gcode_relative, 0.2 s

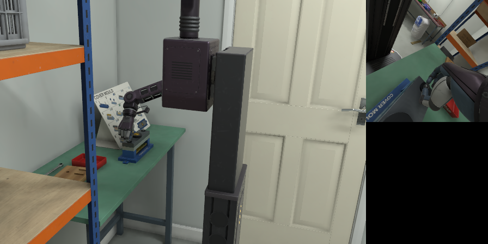R 393 -284 94, 1 0 -100, -16 99 0, 5, tips 15 27 90, 15 53 91, 5 36 62, -9 34 55, -18 33 50. Base. Camera -247 1107 663, 25 -92 -30, -96 -28 4

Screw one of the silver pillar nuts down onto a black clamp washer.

G91 G1 X0.0 Y0.0 Z0.0 A0.0 B0.0 C0.0 S0.0
M100 (thumb) -0.1 2.9 -1.2
M100 (index) 0.0 -3.3 -1.2
M100 (middle) 0.0 0.0 -1.0
M100 (little) 0.9 0.0 -0.4
